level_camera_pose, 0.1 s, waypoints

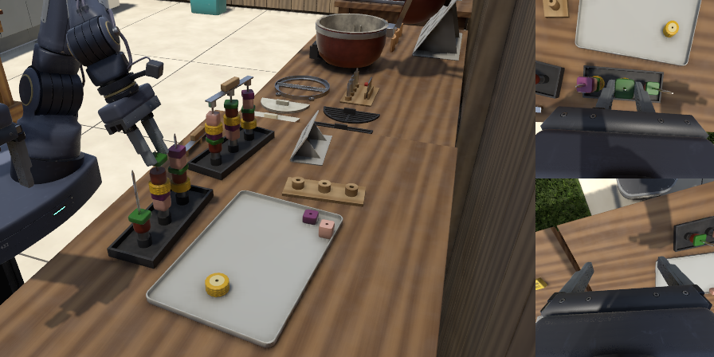R -375 375 541, 0 100 0, 48 0 88, 110. L -214 460 813, 39 91 -15, -35 0 -94, 33. Base. Camera 627, 0 54 84, 100 0 0
R406594385500600500548500588110 L447615453539591485465500406033 B500500500

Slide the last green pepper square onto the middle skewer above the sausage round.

L447620453539591485465500406031 B500500499
